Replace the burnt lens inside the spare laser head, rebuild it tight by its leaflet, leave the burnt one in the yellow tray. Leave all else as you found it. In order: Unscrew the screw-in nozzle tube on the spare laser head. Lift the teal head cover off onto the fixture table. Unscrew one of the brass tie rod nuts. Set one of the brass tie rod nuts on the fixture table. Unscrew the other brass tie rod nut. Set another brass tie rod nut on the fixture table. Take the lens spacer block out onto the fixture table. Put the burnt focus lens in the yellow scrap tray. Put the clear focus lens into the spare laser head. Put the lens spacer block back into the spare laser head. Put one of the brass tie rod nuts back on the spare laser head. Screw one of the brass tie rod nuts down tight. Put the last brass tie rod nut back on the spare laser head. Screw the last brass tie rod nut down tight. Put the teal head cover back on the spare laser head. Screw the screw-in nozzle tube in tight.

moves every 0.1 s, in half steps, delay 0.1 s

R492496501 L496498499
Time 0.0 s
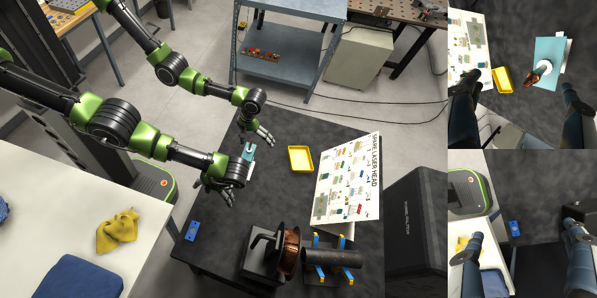C556 R496705336500600500591500458126t500425646i512574647m488574647e432619347 L542710400544588480420548536126t500575645i512426647m488426647e453648440

R492490501e500486498 L498492500
R492476501e500478498 L498478500e506474497
R490458503e494478501 L498460502e506460497
R490446503e496462499 L496446501e504448499
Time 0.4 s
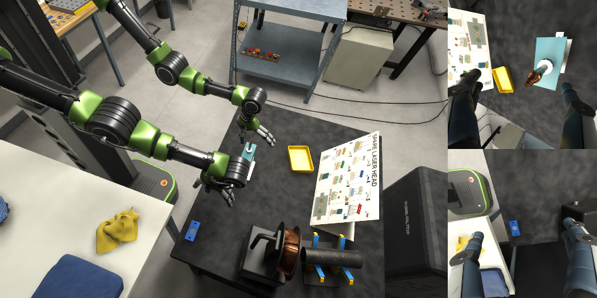C556 R496702335500600500591500458126t500425646i512574647m488574647e432617347 L542708399543588480420548536126t500575645i512426647m488426647e453645440

R490444503e500448500 L496446501e505442497
R490454503e506440497 L496458501e506448497
Re506456497
hold
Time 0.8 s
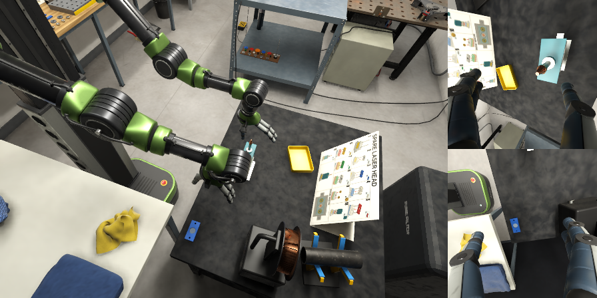C556 R496695336500600500591500458126t500425646i512574647m488574647e431611347 L542701400544588480420548536126t500575645i512426647m488426647e453639440

L498496500
hold
hold
hold
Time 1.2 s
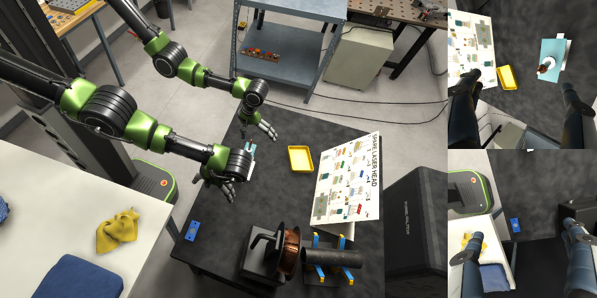C556 R496695335500600500591500458126t500425646i512574647m488574647e432608347 L542700400543588480420548536126t500575645i512426647m488426647e453637440

R496504487487516494500t500501500i500499500m500499500 L498484530493490495500t500498500i500502500m500502500
R502514470473536488500t500510500i500490500m500490500 L494472558486488488500t500490500i500510500m500510500
R508528455456564482500t500512500i500488500m500488500 L481460564477520475500t500488500i500512500m500512500
R511536447447588476500t500511499i500489499m500489499 L463454549477566464500t500489500i500511500m500511500
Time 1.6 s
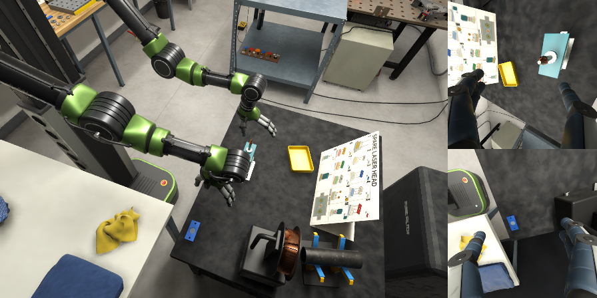C556 R497697331504599487582490444114t500434646i512565647m488565647e427617348 L542697406549584475422555531114t500566646i512435647m488435647e447644446

R507540450447604472500t500510499i500490499m500490499 L446460523486602458500t500489500i500511500m500511500
R500538460452612469500t500511500i500489500m500489500 L433470503498620457500t500489500i500511500m500511500
R488534472462616466500t500512500i500488500m500488500 L426486496512624459500t500489500i500511500m500511500
R480532485471620466500t500512500i500488500m500488500 L421498499521624463500t500489500i500511500m500511500
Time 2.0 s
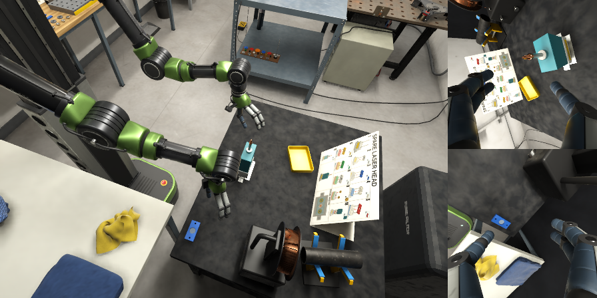C556 R498703323501590457531459414087t500447646i512551647m488551647e420628350 L532691408540571442469570564088t500553646i512448647m488448647e433653454

R474528500483622465500t500512500i500488500m500488500 L417510515531624466500t500499500i500500499m500500499
R471526516493622463500t500512500i500488500m500488500 L417518531539622467500t500488500i500509500m500509500
R471524534503622462500t500512500i500488500m500488500 L422526552549620468500t500498500i500503500m500503500
R473522549514620460500t500512500i500488500m500488500 L428532569557616470500t500496499i500505500m500505500
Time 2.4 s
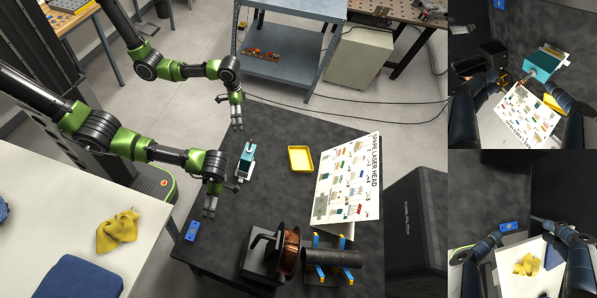C556 R494708324486588455460454421058t500462646i512537647m488537647e410639353 L518694412510579439535554576070t500543646i512456647m488456647e425657457

R479518562524618459500t500505500i500497500m500497500 L437534588565612471500t500487498i500511499m500511499
R484512568532612458500t500512497i500491498m500491498 L447534604568606473500t500472494i500522497m500522497
R493504566536598461500t500503500i500497500m500497500 L463526606568590477500t500502500i500499500m500499500
R498498558535580467500t500503500i500496500m500496500 L476518600561572480500
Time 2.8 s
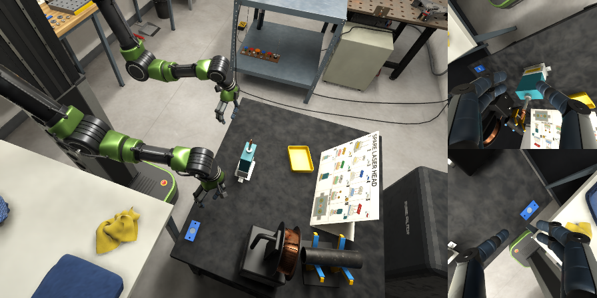C556 R491711335486597481410480460038t500473644i512528646m488528646e398648356 L508700428495596472583519552040t500527643i512470645m488470645e415660460

R502494547530558474500t500509498i500493499m500493499 L484510585551552483500
R503494537525540481500t500526490i500480494m500480494 L491504567538536487500
R503494523516524488500t500503500i500497500m500497500 L494502542525520491500
R501496510t500490503i500506502m500506502 L497498520
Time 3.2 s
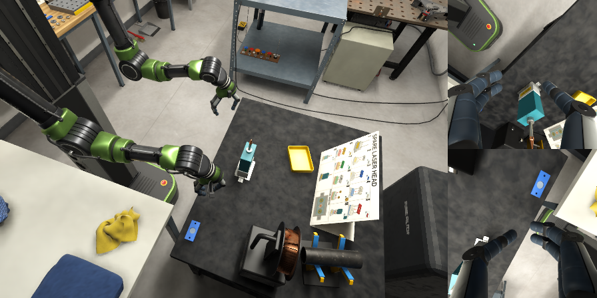C556 R492710343496600499401496486010t500488640i512516643m488516643e392651357 L507701441499600498595501532067t500542645i512459646m488459646e409661462

Rt500484505 L497500506
hold
Rt500497501
hold
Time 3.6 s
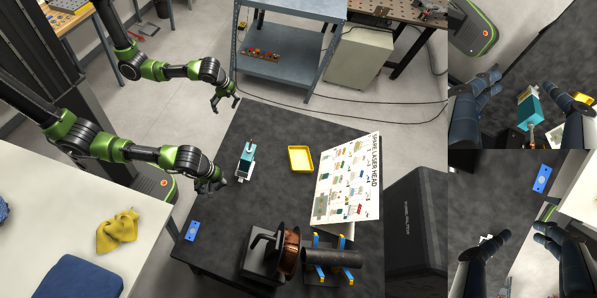C556 R492710343497600500401497488036t500473645i512526646m488526646e391652358 L507701442500600500595500531067t500543645i512458646m488458646e408661462

hold
hold
R494498499 L494496499
hold
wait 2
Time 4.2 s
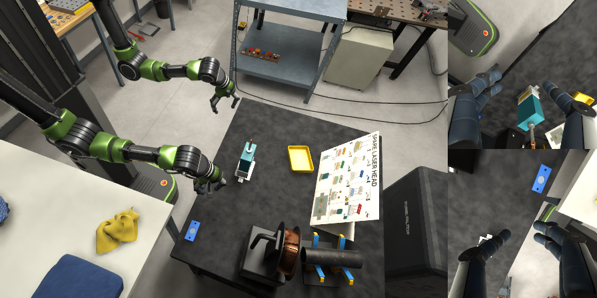C556 R492710343497600500401497487036t500473645i512526646m488526646e391652358 L506701442500600500595500531067t500543645i512458646m488458646e408661462

hold
B502503501
B509511504
R500498502 L500500502 B518523507
B526534511
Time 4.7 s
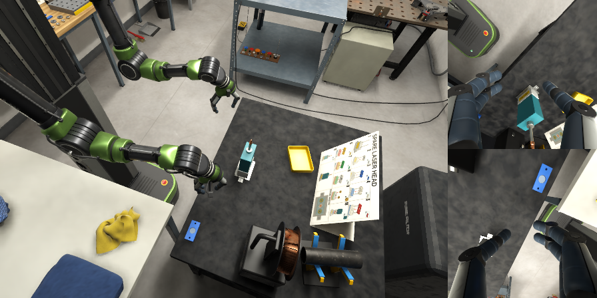C556 R493710344497600500401497487036t500473645i512526646m488526646e393652359 L507701443500600500595500531067t500543645i512458646m488458646e410661463

B532542514
B536547515
B537548515
B534545515
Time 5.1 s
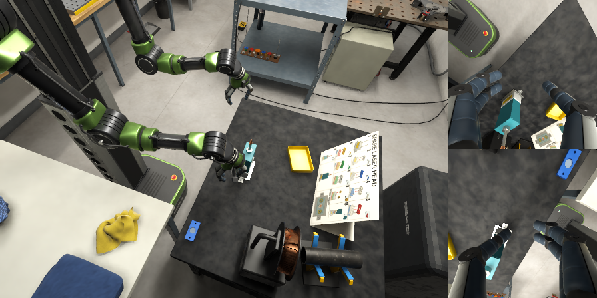C556 R516710360497600500401497483036t500473645i512526646m488526646e415652370 L526701459500600500594500535067t500543645i512458646m488458646e427661475

B529538513
B522529510
B514518506
hold
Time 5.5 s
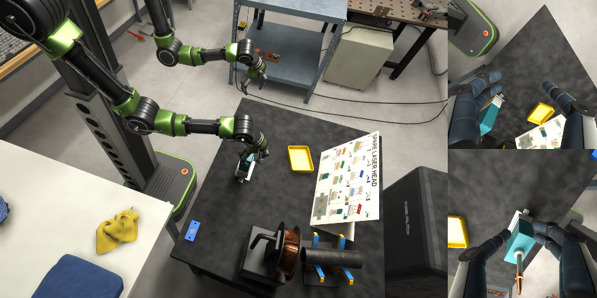C556 R538710378496600499402496479036t500473645i512526646m488526646e436652384 L544702478500600500592501538067t500543645i512458646m488458646e444661489

hold
hold
hold
hold
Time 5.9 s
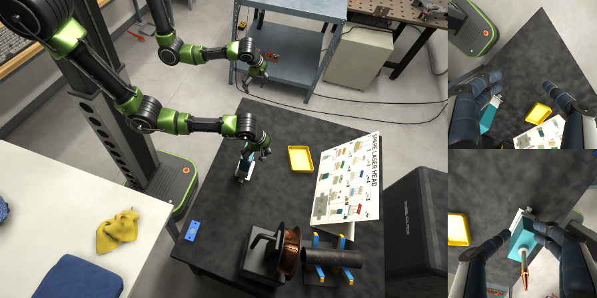C556 R537710377497600500402497479036t500473645i512526646m488526646e436652384 L543701477500600500592500539067t500543645i512458646m488458646e445661489

hold
hold
hold
hold
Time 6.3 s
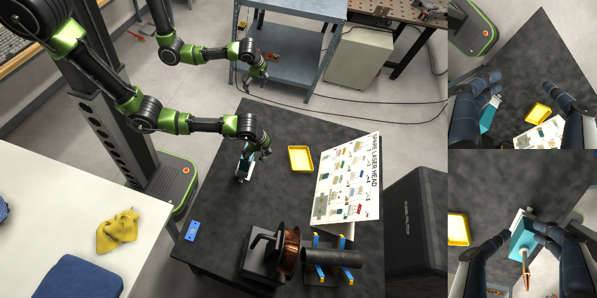C556 R539710378497600499402497479036t500473645i512526646m488526646e437652384 L545702478500600500592500539067t500543645i512458646m488458646e445661489

hold
hold
hold
R494504529
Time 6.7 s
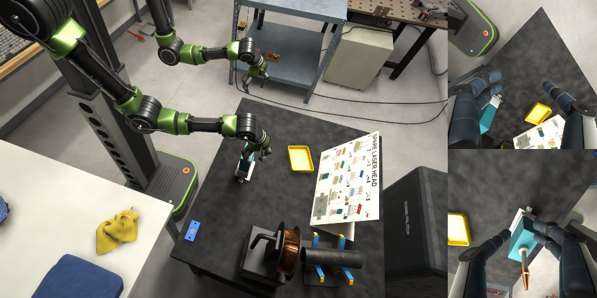C556 R538710378497600500402497479036t500473645i512526646m488526646e436652384 L544701478500600500592500539067t500543645i512458646m488458646e445661489

R489508561
R482510584
R482510584
R484516568
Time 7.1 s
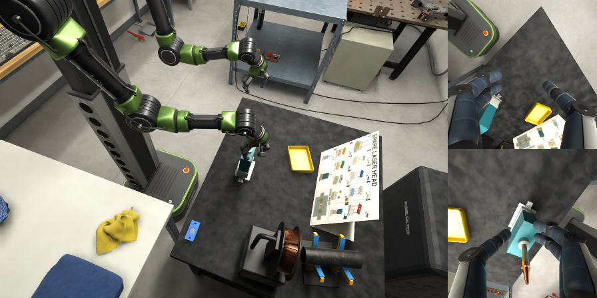C556 R537711387497600499402497479036t500473645i512526646m488526646e434653388 L544701478500600500592500539067t500543645i512458646m488458646e445661489

R489522547500502498500
R494530525
R497532510
R498524502
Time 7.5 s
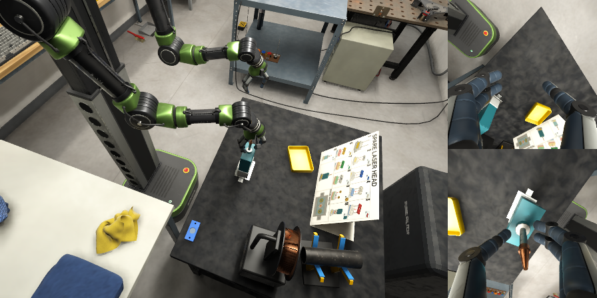C556 R535715395497600499402497480036t500473645i512526646m488526646e433654390 L544701478500600500592500539067t500543645i512458646m488458646e445661489

hold
hold
R496500499
hold
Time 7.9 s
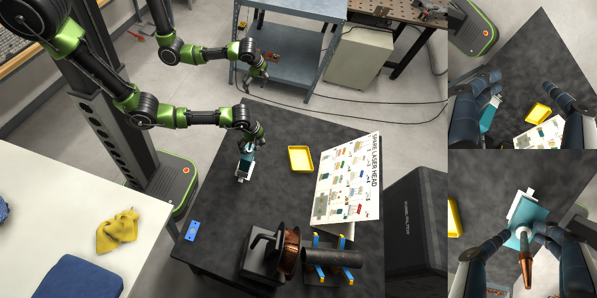C556 R535718395497600500402497480036t500473645i512526646m488526646e433654390 L544701478500600500592500539067t500543645i512458646m488458646e445661489

hold
Rt500505500i500496500m500496500
hold
Rt500505500i500496500m500496500
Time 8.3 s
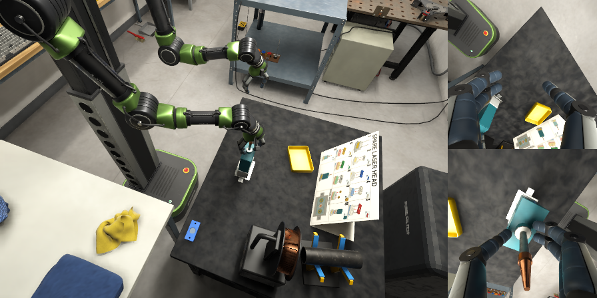C556 R535718395497600500402497480030t500476645i512523646m488523646e433654390 L544701478500600500592500539067t500543645i512458646m488458646e445661489

Rt500505500i500496500m500496500
Rt500505500i500496500m500496500
Rt500503500i500496500m500496500
Rt500508496i500495498m500495498
